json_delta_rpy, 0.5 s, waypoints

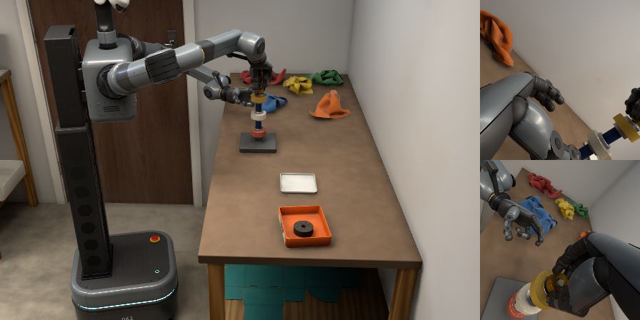R 580 -166 235, 0 0 -100, 55 83 0, 24, tips 16 27 124, 25 67 124, 6 67 125, -13 41 58. L 573 -12 126, 7 -100 0, -100 -7 0, 68, tips 16 -4 123, 27 -89 125, 6 -89 124, -13 -41 66. Camera 187 -1934 934, 16 86 -48, 98 -18 0

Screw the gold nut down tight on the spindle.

{"right": {"position": {"x": -1.1, "y": 0.7, "z": -1.3}, "rotation": {"roll": 0.2, "pitch": 0.2, "yaw": -51.7}, "grip": 0.10, "thumb": {"thumb_x": 2.6, "thumb_y": 19.9, "thumb_z": -5.9}, "index": {"index_x": -1.0, "index_y": -10.7, "index_z": -2.9}, "middle": {"middle_x": 0.0, "middle_y": -11.9, "middle_z": -4.2}, "ring": {"ring_x": 0.0, "ring_y": 1.0, "ring_z": -2.0}}, "left": {"position": {"x": 0.6, "y": -0.1, "z": 0.0}, "grip": 0.70, "thumb": {"thumb_x": 0.2, "thumb_y": -0.7, "thumb_z": 0.0}, "index": {"index_x": 0.3, "index_y": -0.2, "index_z": -0.1}, "middle": {"middle_x": 0.0, "middle_y": -0.7, "middle_z": -0.1}, "ring": {"ring_x": -0.2, "ring_y": 0.0, "ring_z": 0.1}}}
